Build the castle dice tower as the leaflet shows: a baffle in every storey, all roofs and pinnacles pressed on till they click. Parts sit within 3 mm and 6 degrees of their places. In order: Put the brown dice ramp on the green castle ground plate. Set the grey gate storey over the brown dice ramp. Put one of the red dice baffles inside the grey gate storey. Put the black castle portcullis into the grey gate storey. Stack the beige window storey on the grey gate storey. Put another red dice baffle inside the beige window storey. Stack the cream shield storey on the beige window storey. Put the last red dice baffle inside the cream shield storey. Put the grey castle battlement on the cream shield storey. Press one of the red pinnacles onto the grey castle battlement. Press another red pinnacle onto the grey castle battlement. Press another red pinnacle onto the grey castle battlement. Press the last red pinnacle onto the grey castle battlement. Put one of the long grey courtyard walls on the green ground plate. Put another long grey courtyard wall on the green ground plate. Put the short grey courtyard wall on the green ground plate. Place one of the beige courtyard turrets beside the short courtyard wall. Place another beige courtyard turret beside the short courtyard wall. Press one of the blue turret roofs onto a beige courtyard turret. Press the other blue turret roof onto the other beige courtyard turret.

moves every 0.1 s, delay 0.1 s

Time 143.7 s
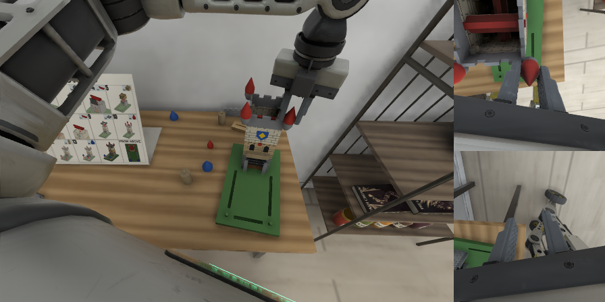C552 R600574263500600500527500404033e626530197 L536565321501600501590500457024e463511324 E520553

hold
hold
L499506501
L499501501
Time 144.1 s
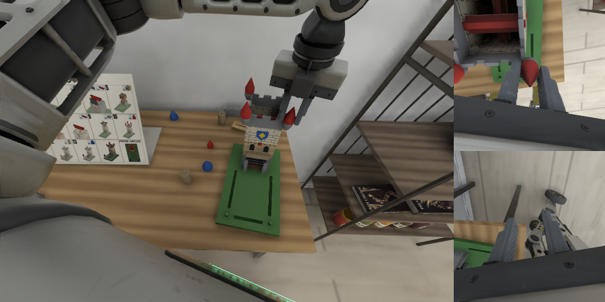C552 R600574263500600500527500404033e626530197 L536565321501600501591499457024e463511324 E520553

L499498501
L500496500
hold
L500498500
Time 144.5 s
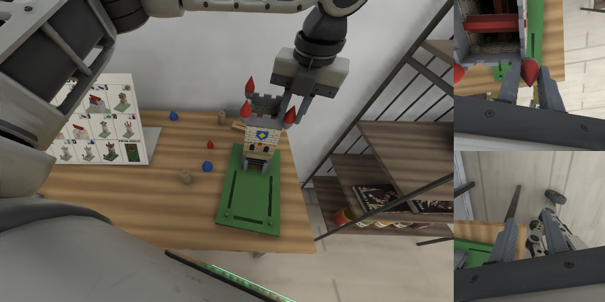C552 R600574263500600500527500404033e626530197 L536564321500600500590500457023e463510323 E520553

hold
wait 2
L500502500
L500504500500500501515
hold
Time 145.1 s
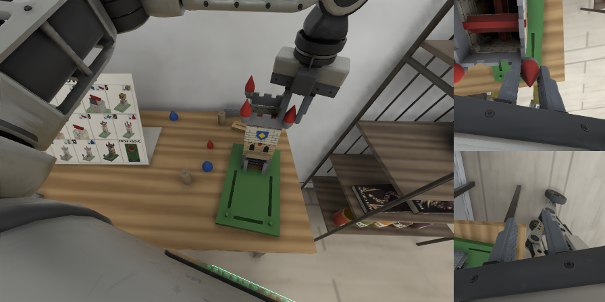C552 R600574263500600500527500404033e626530197 L536564321500600500590500457023e463510323 E520553

hold
hold
L500499500
L499488500
L498475501
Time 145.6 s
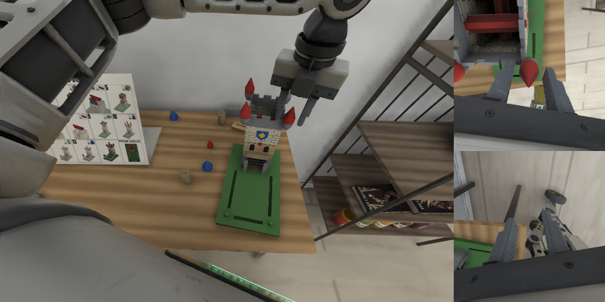C552 R600574263500600500527500404033e626530197 L536565321499600500590501457038e464511323 E520553

L490463507500502500500
L481459513500504500505
L470468520500506499500e471485499
L461482526500506500500e464494501
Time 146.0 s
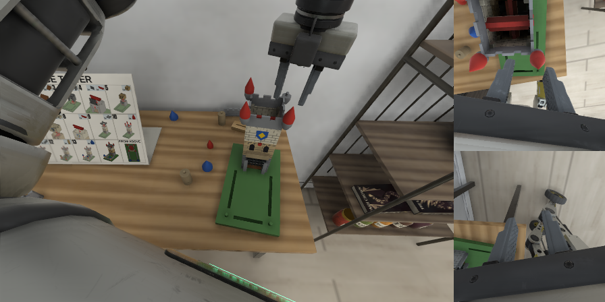C552 R600574263500600500527500404033e626530197 L531551324499600501589501455044e460505322 E520553

L457499529500506500500e461506503
L457514528500506500500e462512503
L460526526500506501500
L463534524500506501500
